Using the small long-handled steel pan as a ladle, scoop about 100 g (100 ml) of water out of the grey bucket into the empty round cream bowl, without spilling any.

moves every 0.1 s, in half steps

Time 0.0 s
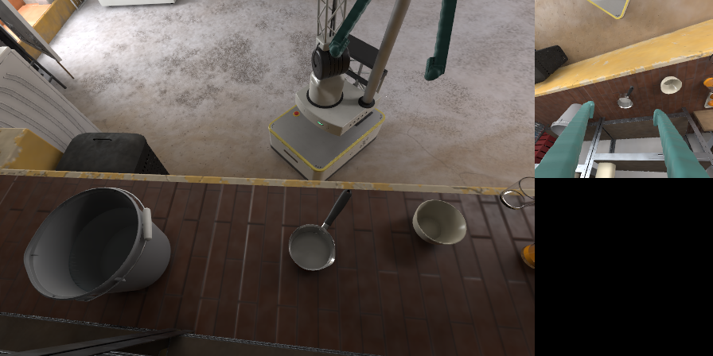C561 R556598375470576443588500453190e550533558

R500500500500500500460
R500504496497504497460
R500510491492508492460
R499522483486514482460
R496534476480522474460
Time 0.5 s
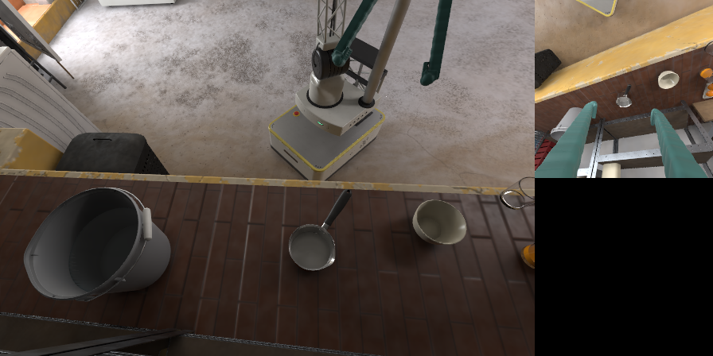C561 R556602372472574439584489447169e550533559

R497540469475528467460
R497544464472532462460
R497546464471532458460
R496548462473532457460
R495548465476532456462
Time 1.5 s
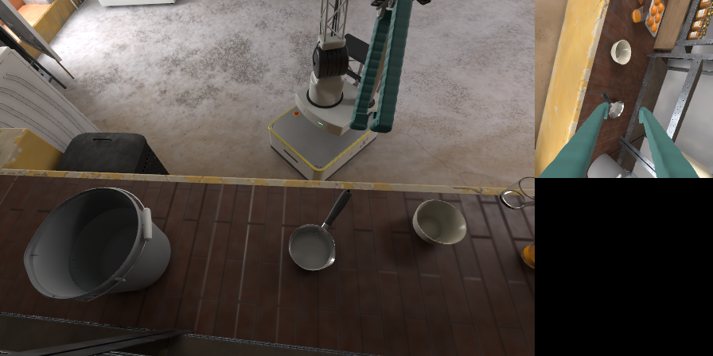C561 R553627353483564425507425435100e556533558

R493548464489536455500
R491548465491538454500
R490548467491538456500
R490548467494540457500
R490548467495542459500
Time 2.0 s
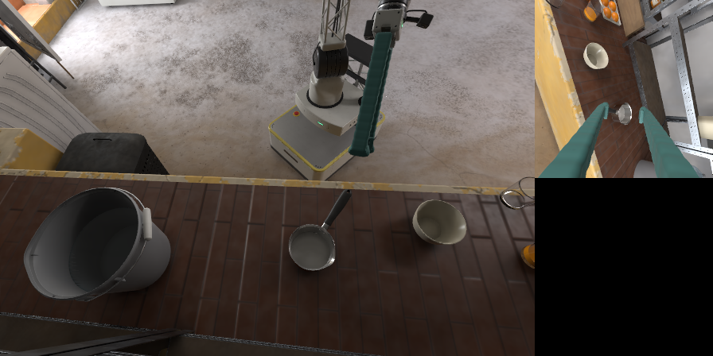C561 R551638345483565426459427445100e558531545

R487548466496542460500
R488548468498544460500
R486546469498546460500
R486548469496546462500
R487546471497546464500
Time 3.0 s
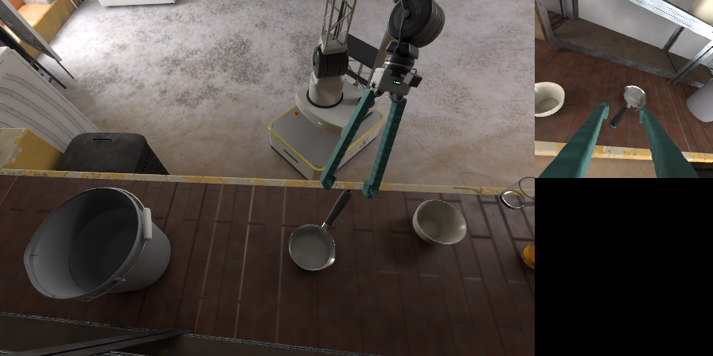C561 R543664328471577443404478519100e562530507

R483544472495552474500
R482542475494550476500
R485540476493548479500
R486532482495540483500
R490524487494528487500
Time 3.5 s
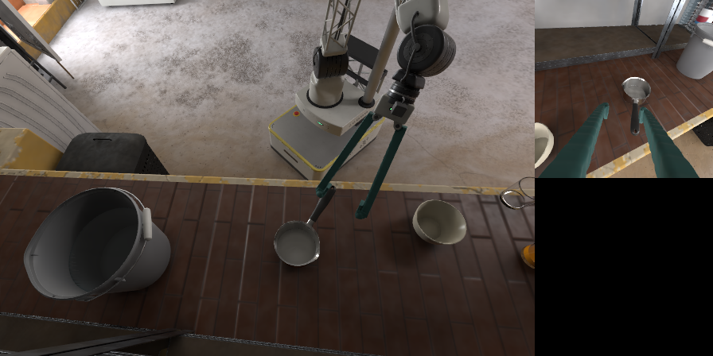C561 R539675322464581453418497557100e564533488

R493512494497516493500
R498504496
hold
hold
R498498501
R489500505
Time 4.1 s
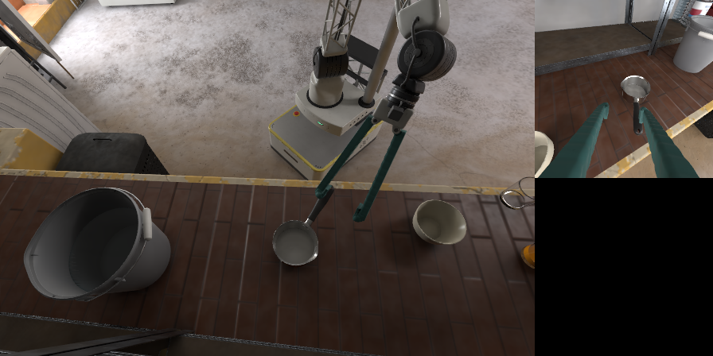C561 R539676321464581454421500561100e564534486

R477500508
R460500513500498500500
R446506515500496500460
R438526503
R441546489
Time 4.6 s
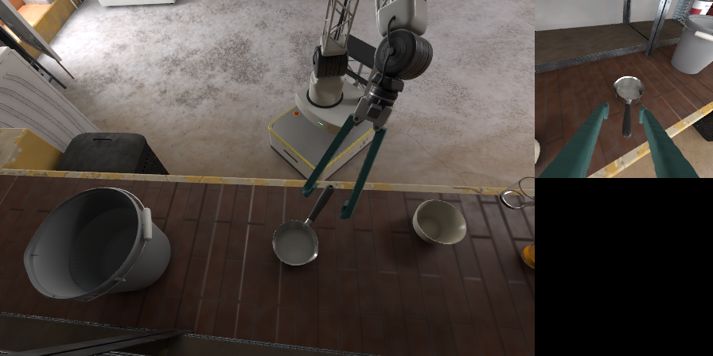C561 R528678324466581453419500559100e561533488

R453560473
R465564465
R473562464
R476554469
R483538477
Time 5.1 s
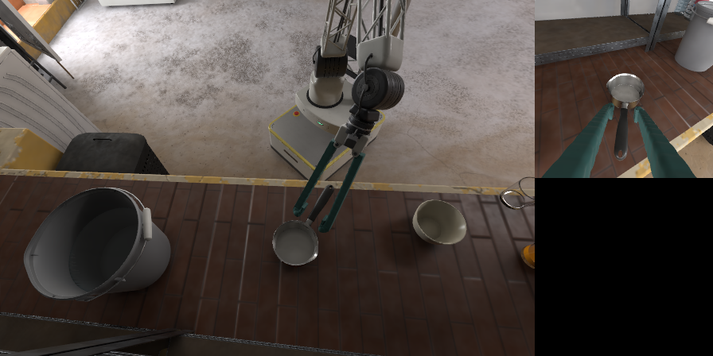C561 R519693316465581453420500559062e558537473

R489526485
R495512493
hold
hold
hold
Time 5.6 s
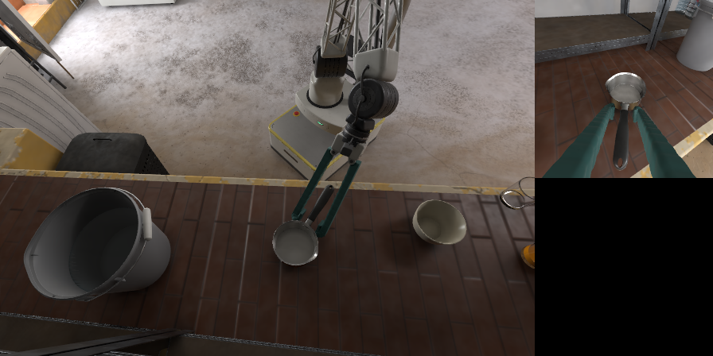C561 R517697314465581453420500559060e558538469

hold
R500500500500498500460
R500500500500498500460
R498498501500500500460
R500498500
R500500500500500500460
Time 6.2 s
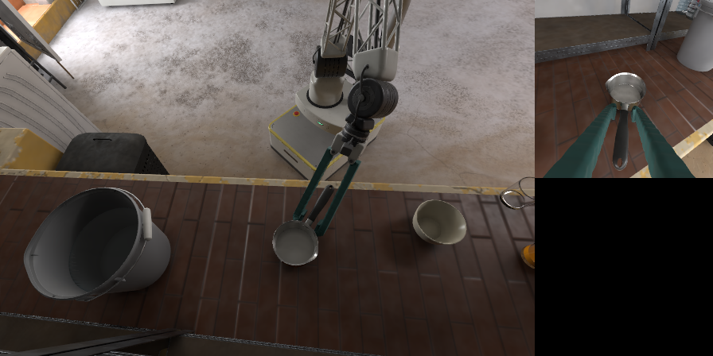C561 R517697314465581453419500559050e558538469

R500500500500500500460
R498500501500500500467
hold
R500500500
hold
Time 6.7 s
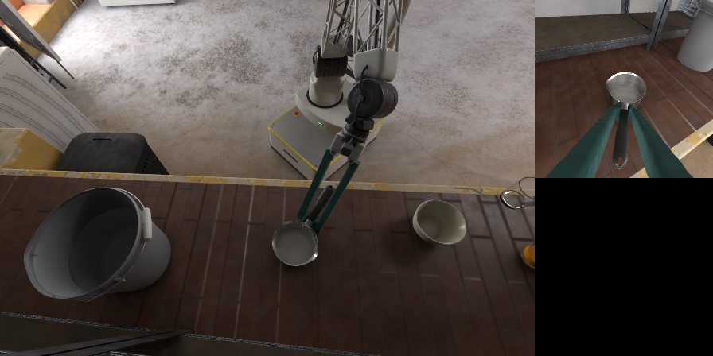C561 R517697314465581453419500559021e558538469

hold
hold
R500492500
R500480500
R500462500
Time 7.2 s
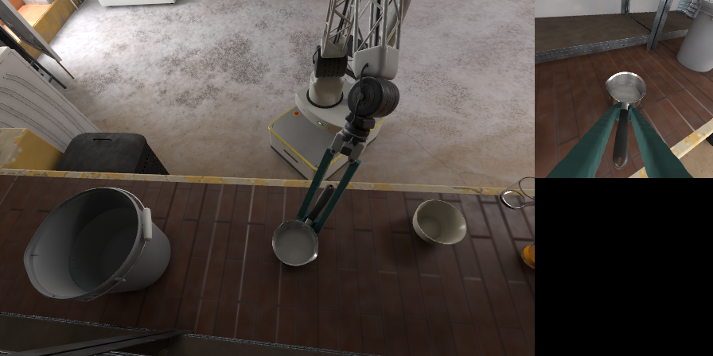C561 R517695314466582453419500559020e558538470

R500448500
R500444500
R500454500
R500470500496500502500
R498484501
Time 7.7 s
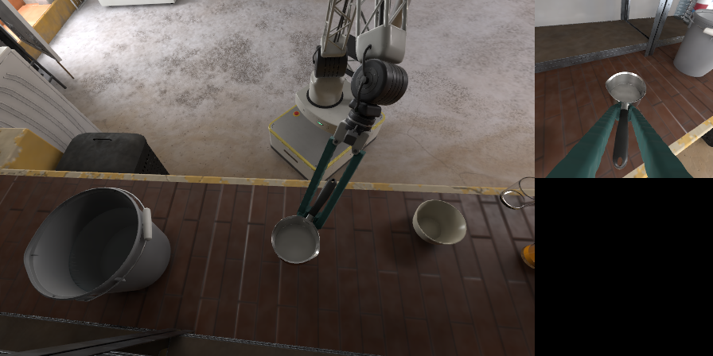C561 R517685314466581453419500559020e558536475

hold
hold
hold
R489486500
R474472501499498503500
R452452501501496502500
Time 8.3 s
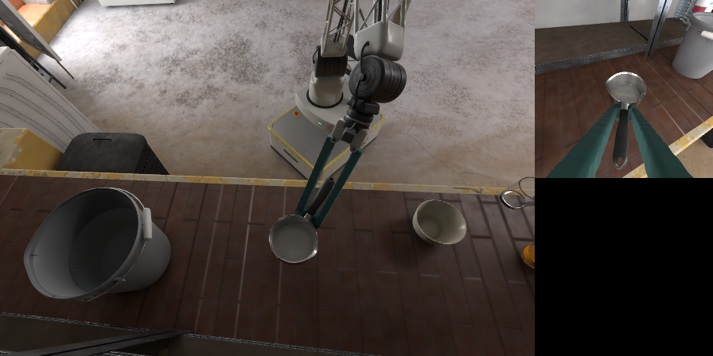C561 R515682314466581453419500559020e557536477

R436438500502494504500
R423426499500494504500
R418424501499496507500
R415422500499494507500
R415424500501494508500
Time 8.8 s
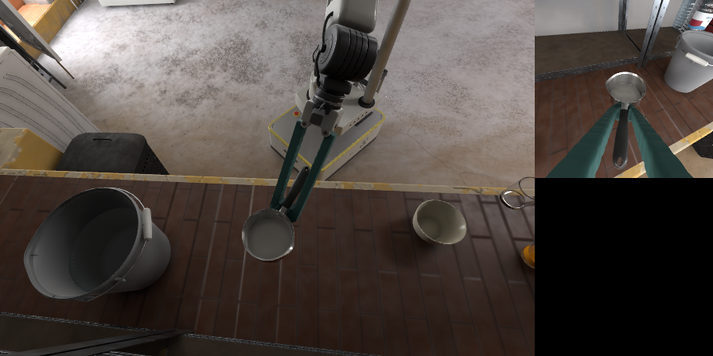C561 R495664314468582452415498553020e552535483

R410424500502494505500
R408426499501494506500
R406428500501492508500
R404430501501492508500
R404432501501494508500
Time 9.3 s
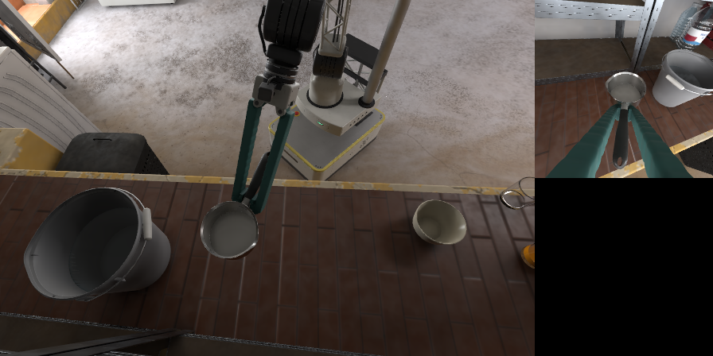C561 R472646313470583453411494545020e545535482

R402436500501494508500
R402438500501492508500
R399440499501490508500
R397442499501490508500
R395446500501490508500
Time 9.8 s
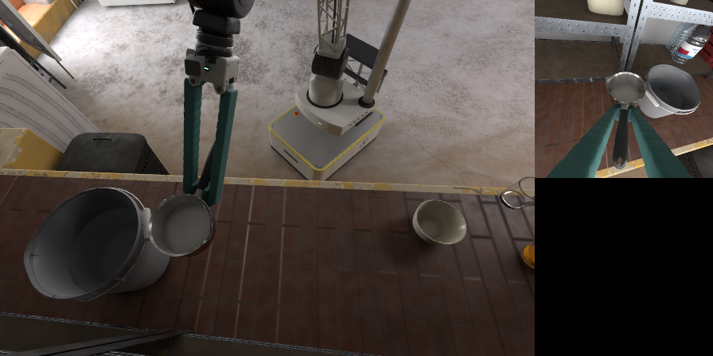C561 R446630313472584454407489536020e535538476

R393454499502490510500
R390456498502490510500
R390462498504490509500
R388468499503488507500
R387474497503486507500
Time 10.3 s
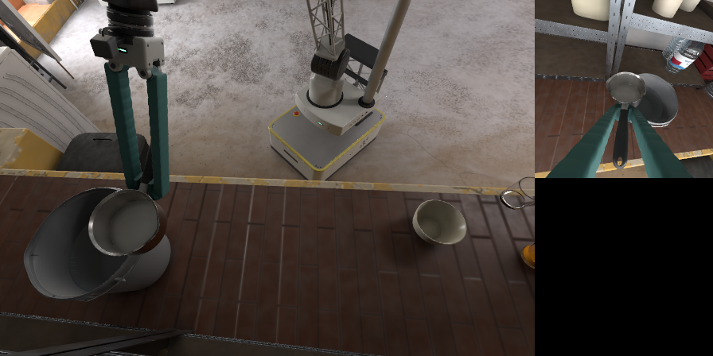C561 R418620313474586455404484524020e518545465

R385478496504486509500
R385484496504486509500
R387488495504486509500
R391492496502486510500
R400494496501488508500
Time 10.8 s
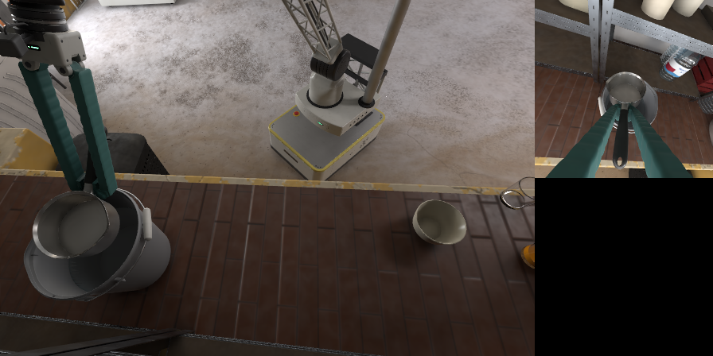C561 R388616312477587457403478509020e495559451

R424494496501492506500
R449496498502494505500
R478496499
hold
hold
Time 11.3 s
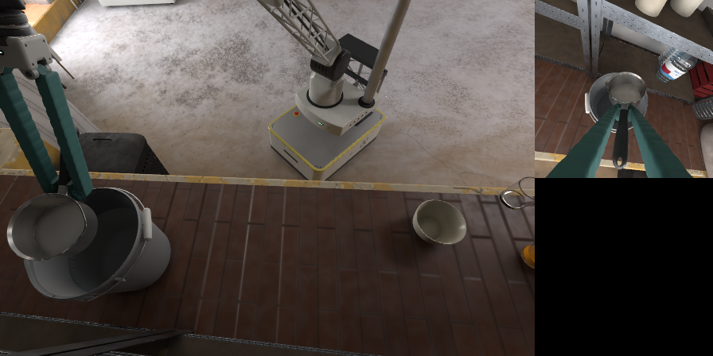C561 R376616312476587458403475503020e484568444

R500496500
hold
hold
R499502498502496504500
R497508497506492508500
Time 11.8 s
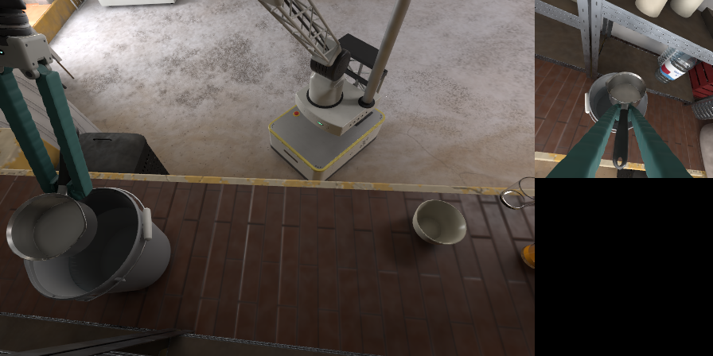C561 R376616312476587458403474502020e484568444

R495516493510490513500
R494520492514488516500
R492524491518484521500
R491526489521482523500
R494526487521482523500
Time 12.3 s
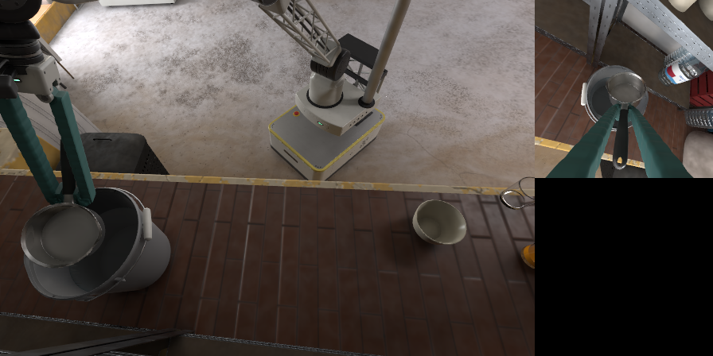C561 R374622309467589468409461485020e487571437

R494526485522482525500
R494528485520480526500
R495528485519480524500
R498526486521480523500
R499528483521480523500
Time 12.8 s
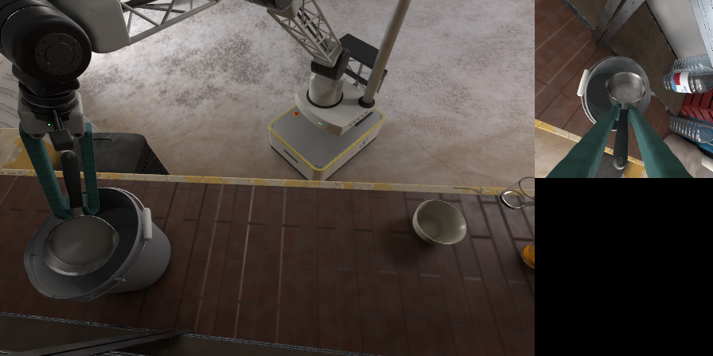C561 R372630306452585479424447461020e495572430

R499532483520482522500
R500536485518482521500
R501548487514486516500
R502554490509490511500
R502550495504494505500
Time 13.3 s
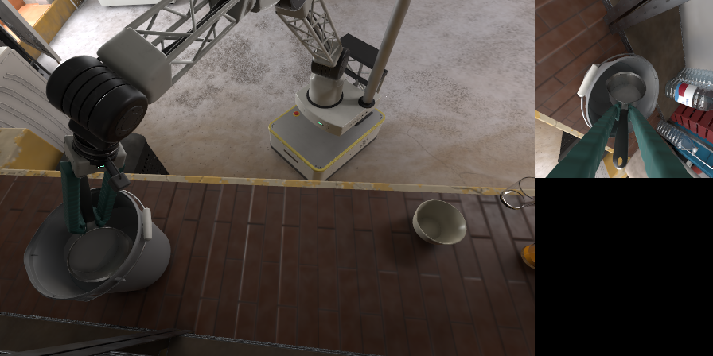C561 R372642301439578485440443444020e502570427

R501538502
R502520504501498497500
hold
hold
hold
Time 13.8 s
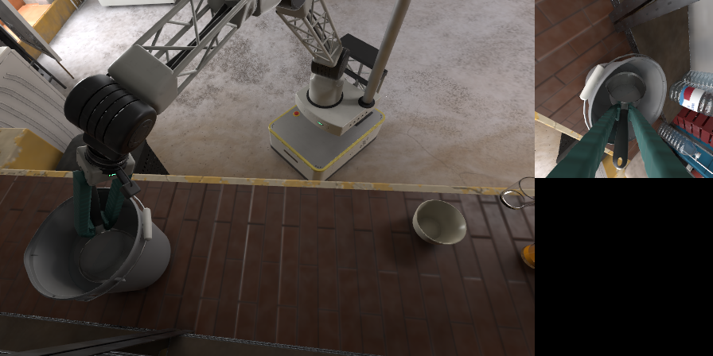C561 R372647301440579485441444442020e502570427

hold
R500494500
R500486500
R500474500
R501464502
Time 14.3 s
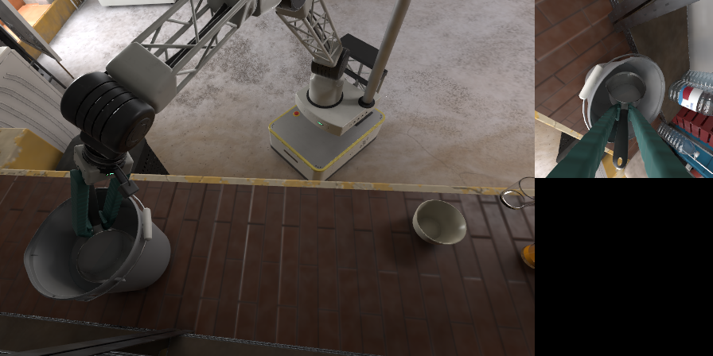C561 R372646301440579485441444442020e501571427

R501458502
R500454500
R500454500
R500460500
R500468500
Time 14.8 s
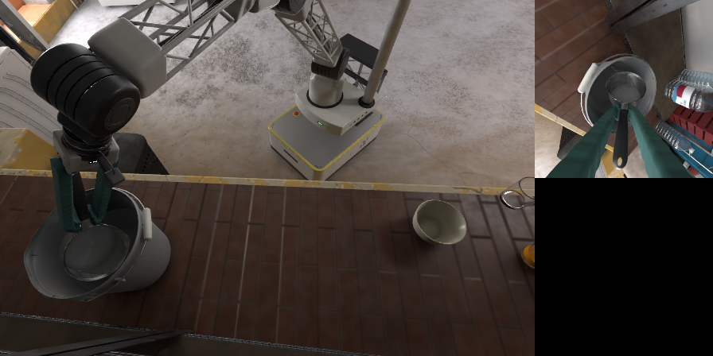C561 R372635301440579485441444442020e501572426

R500480500
hold
hold
hold
hold
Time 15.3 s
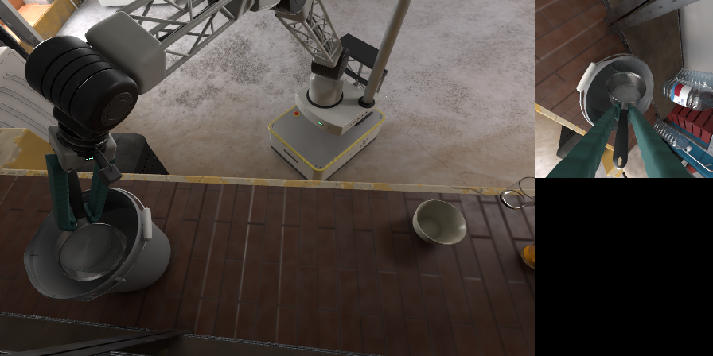C561 R372633301440578485441444442020e501572426

R502494504494504496500
R501490506490506491500
R499486512487510486500
R498484514484512483500
R500484515480516480500
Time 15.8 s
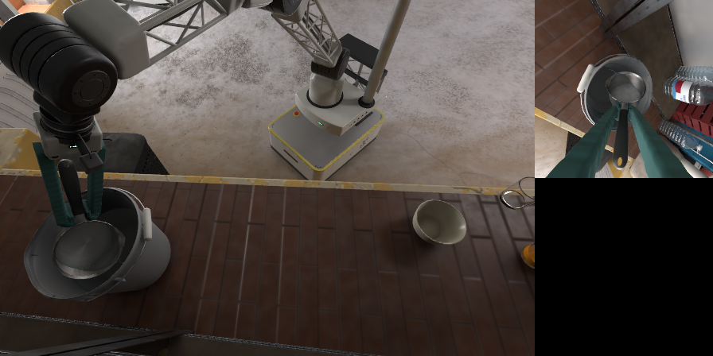C561 R372631303446583483432446450020e497573427

R502478519478520479500
R502478519477520477500
R503480516477520477500
R503480516477518477500
R506480515477518477500
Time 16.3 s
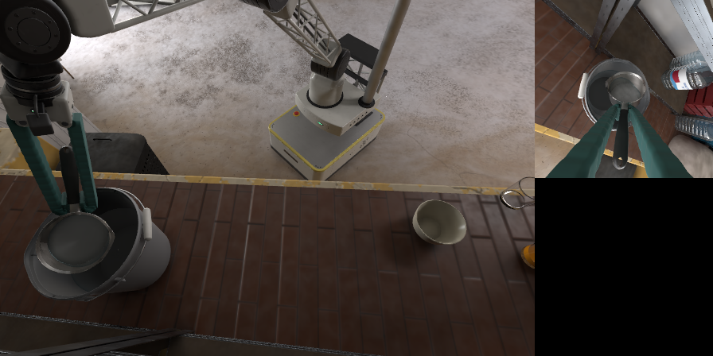C561 R373626307460588474416453473020e490572433

R506480513478518479500
R505480511480516480500
R505482511483514481500
R504482509485514485500
R505480507485512487500
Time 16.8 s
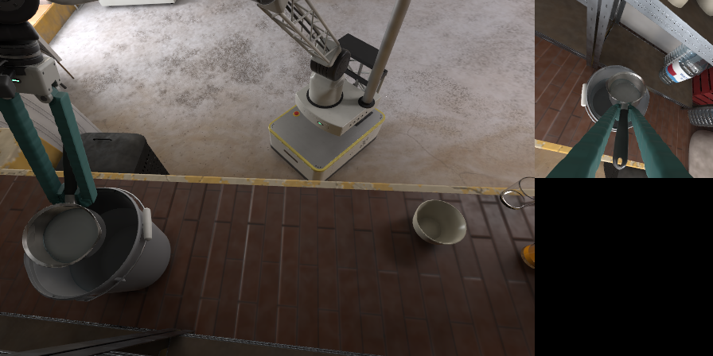C561 R374623310471589465407465490020e485570439

R506480504487510490500
R502482505490508491500
R503482503492506492500
R503482501493504494500
R502480499494502496500
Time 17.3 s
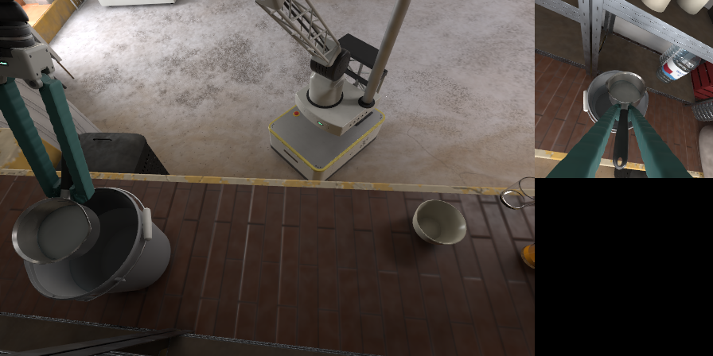C561 R375619311475588459404473501020e483570442

R503478501494502496500
R501482502494504496500
R501488502
hold
hold
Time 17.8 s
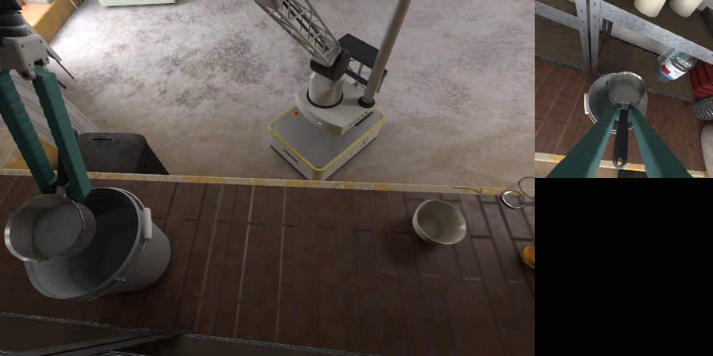C561 R375616311477587458403476503020e483569443

R500496500
hold
hold
hold
hold
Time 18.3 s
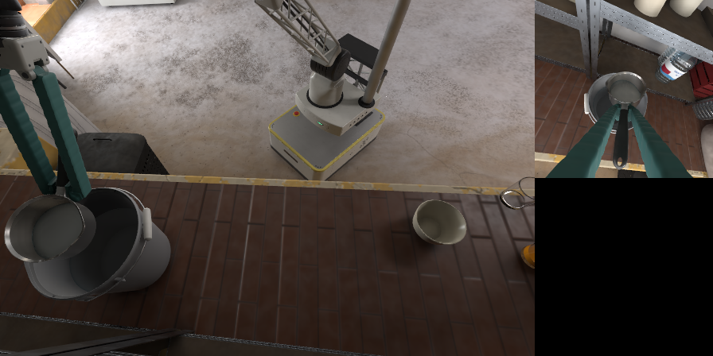C561 R375616311477588458403476503020e483570443

hold
hold
hold
R500494500
hold
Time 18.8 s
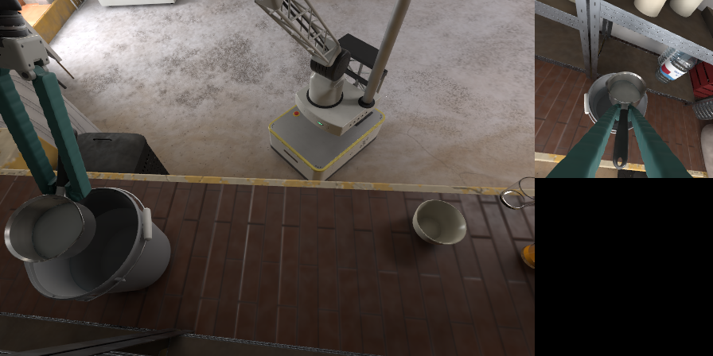C561 R375615311477588458403476503020e483570443

hold
hold
hold
hold
hold
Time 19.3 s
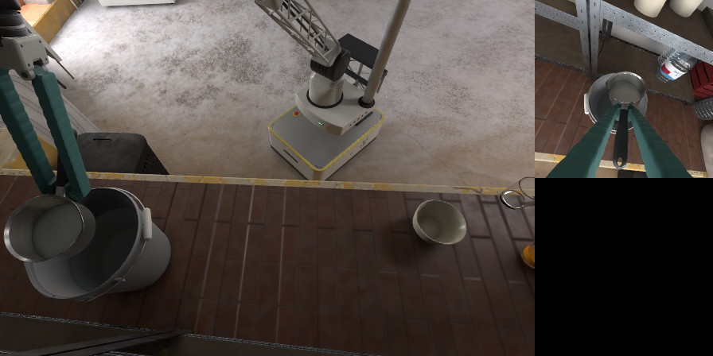C561 R375615311477588458403476503020e482570443

hold
hold
hold
R517496504497500499500
R537496505497500497500
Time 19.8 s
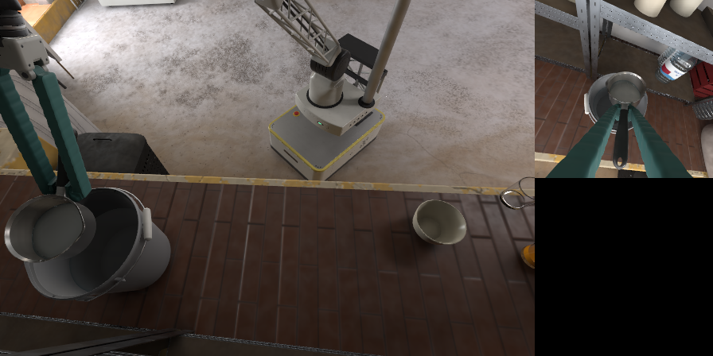C561 R376616311477588458403476503020e483569443

R565494509496500495500
R586496512497500493500
R605496515496500491500
R612496516497500488500
R615498517496498486500
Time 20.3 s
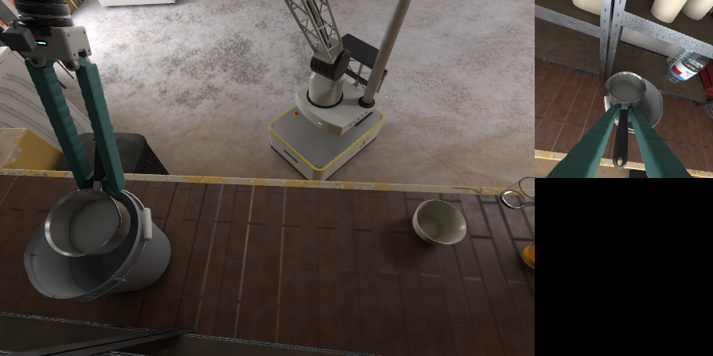C561 R399616314481588455402481504020e500555455

R614500515496498486500
R612498516497498488500
R614500515499498487500
R614504515499498487500
R612506516499498487500
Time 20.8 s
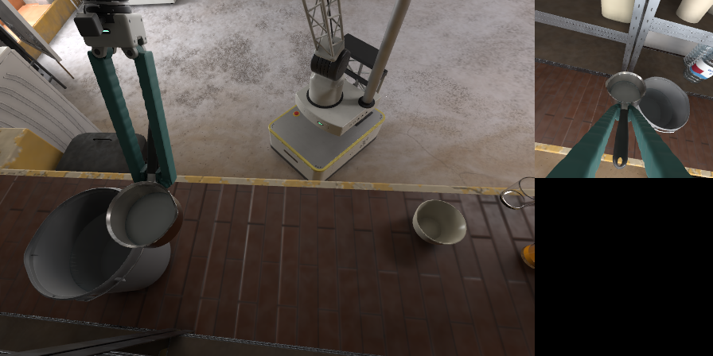C561 R428617317490588454400491503020e516545467

R614506515496496486500
R612508516499496487500
R612510516499496487500
R613512514499496487500
R611512514499496487500
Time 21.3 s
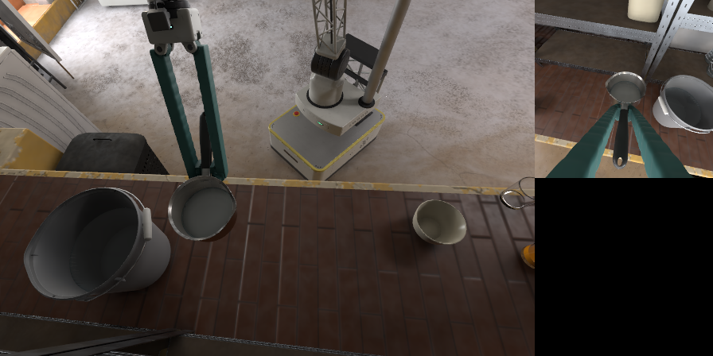C561 R458621321500588453400500501020e529538478

R611514514499494487500
R610516517499494487500
R611516514499494487500
R611516514500494489500
R611518514500494489500
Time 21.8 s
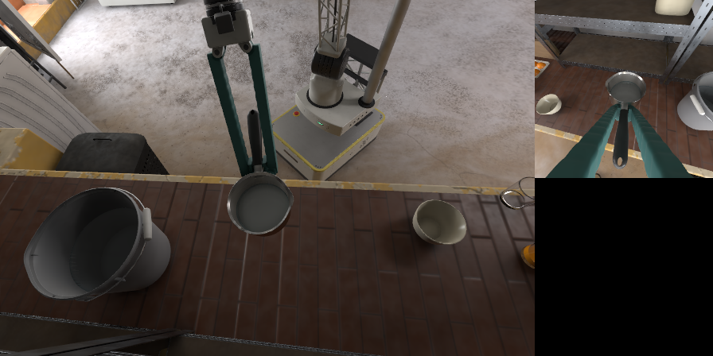C561 R488626325510588453400509497020e539535487

R611518514499494487500
R609520515499494487500
R611522514499492487500
R609522515500492489500
R610522513500492489500
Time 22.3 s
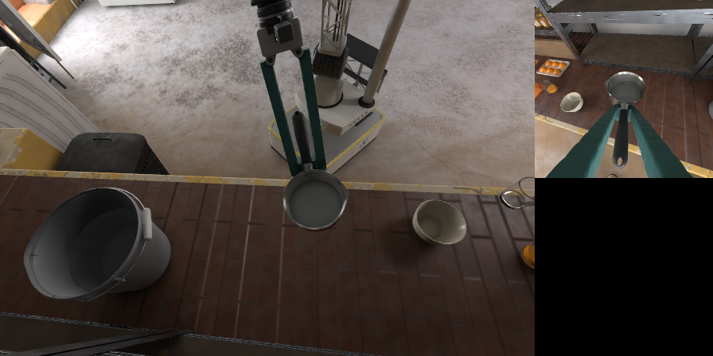C561 R517632328520587454402518492020e547532494

R609522513500492489500
R609524513499492487500
R609526515499492487500
R609526513499492487500
R609526513501492488500
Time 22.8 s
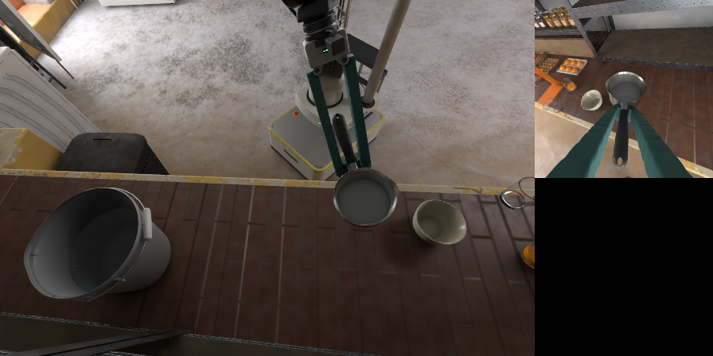C561 R546640332530585456405526486020e552531500

R610526513501492488500
R610528511499492487500
R608528512499492487500
R609528513499492487500
R608528512500490489500
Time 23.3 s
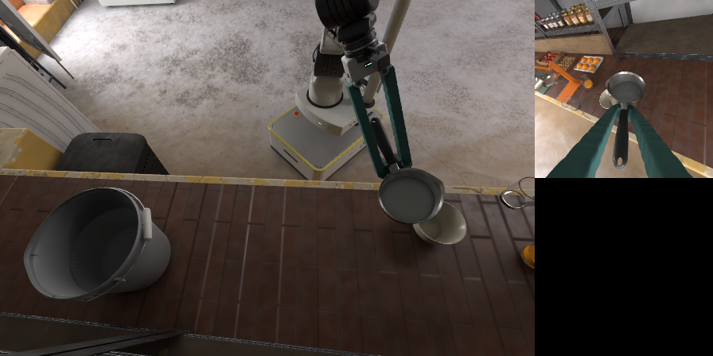C561 R574648335540582460408535480020e556531501

R608530512500490489500
R607530510501490488500
R609530513501490487500
R608530512499490487500
R606532512499492487500
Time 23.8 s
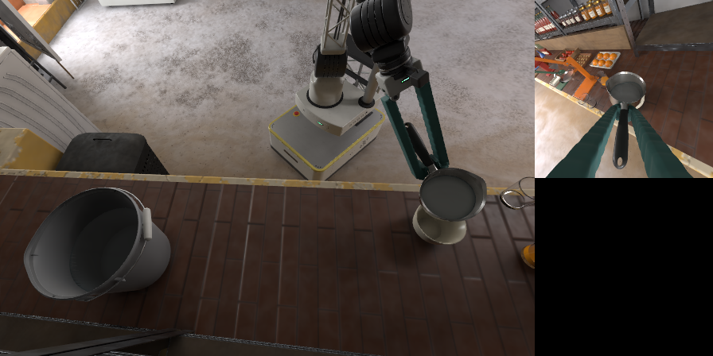C561 R603656338550579464413542473020e558531498

R601530510500492489500
R591528508500492491500
R570520506500494491500
R547512503499496494500
R521502502
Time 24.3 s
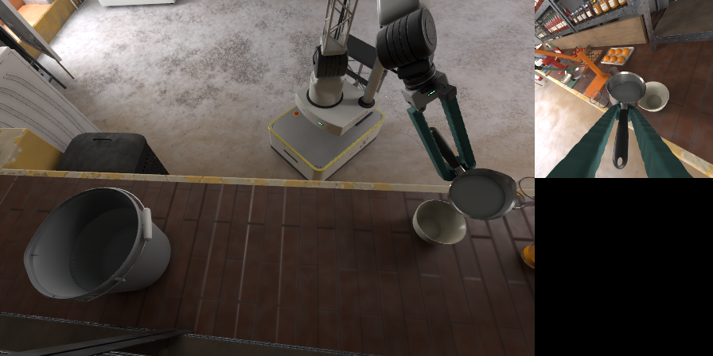C561 R624663341556576468418548470020e561532493

R506498499498498496500
hold
hold
hold
R500496500500500496500
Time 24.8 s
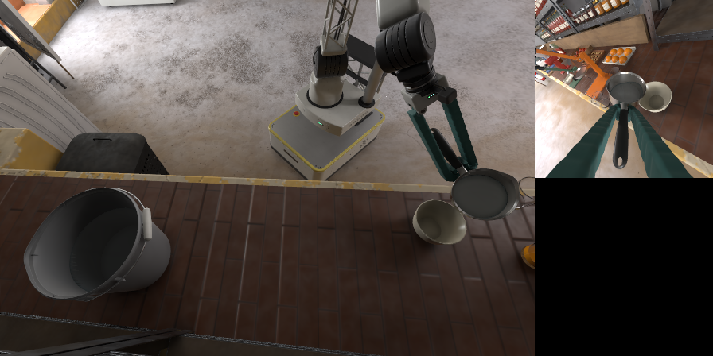C561 R625664341557576469419549469020e561532492

R498494501504500489500
R497490499511500480500
R497488499515500474500
R497492497518500470500
R497492497518500470500
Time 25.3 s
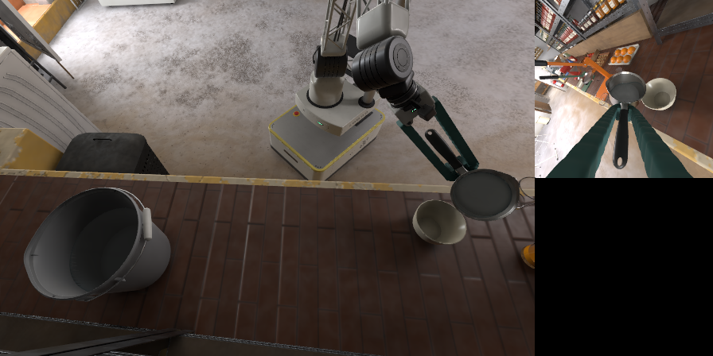C561 R625662340570567477429566475020e557535480

R494496496516502471500
R494502496517502473500
R495502498515502474500
R494504496512500477500
R494502496511500480500
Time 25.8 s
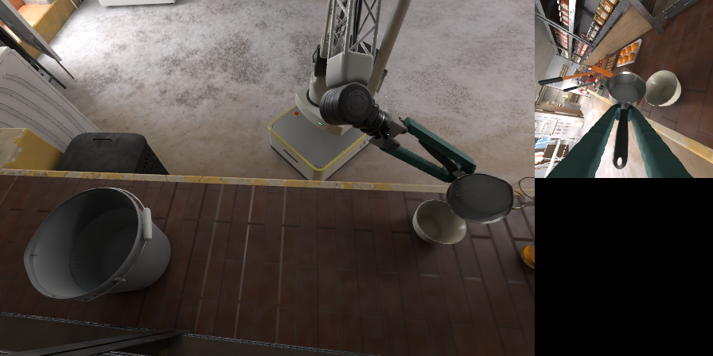C561 R623663340585551485447584486020e551541463

R494502496510500483500
R495502498511500484500
R495500498508500483500
R495500498508500483500
R494498496508500483500
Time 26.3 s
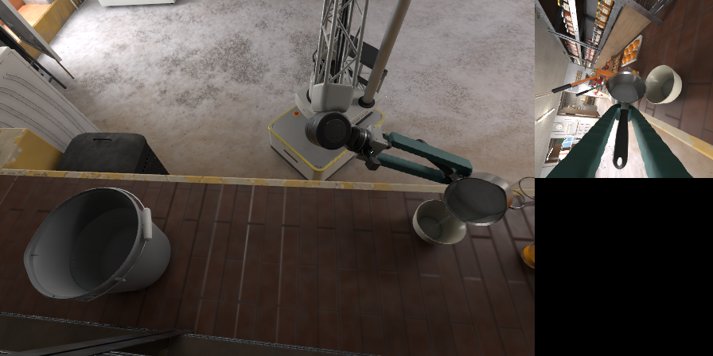C561 R622663339592539490460592495020e546546451

R492500497509500485500
R492498497509500485500
R492496497508500483500
R491496495508500483500
R490496493510500483500
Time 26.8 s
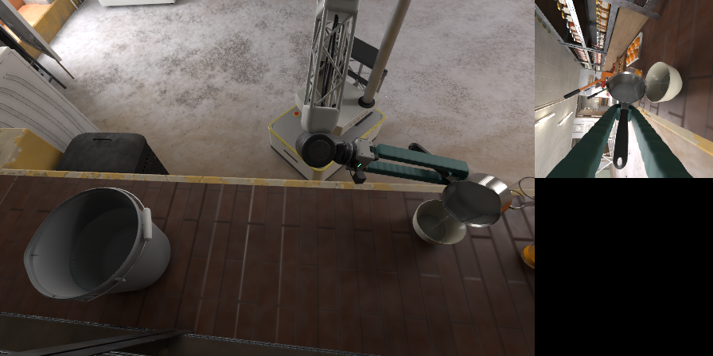C561 R620663337596527493473596503020e541551441

R489496494510500483500
R486494493511500480500
R485494491512500477500
R484494489514500476500
R482492488513500475500
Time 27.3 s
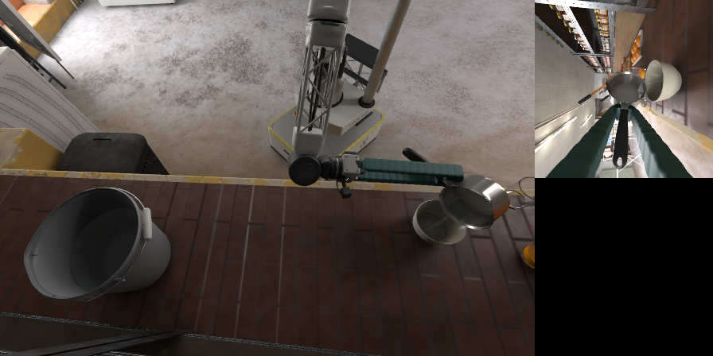C561 R617662335599510495491599514020e535560428

R479492487515500474500
R476492486515498474500
R482492488512498477500
R488494492508500483500
R495496498
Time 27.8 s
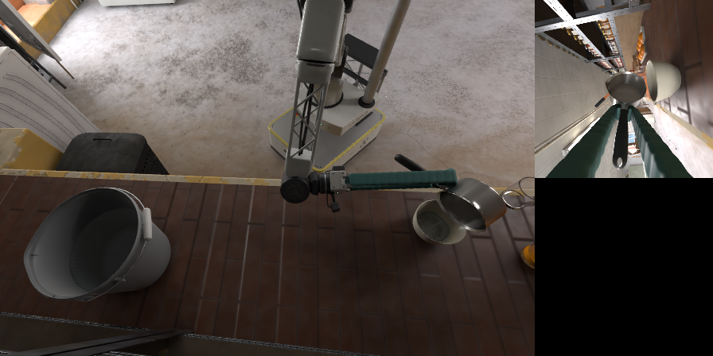C561 R612661332600492496509596525020e529570415

R498498501501500497500
hold
hold
R502494504495500504500
R506490504491500510500
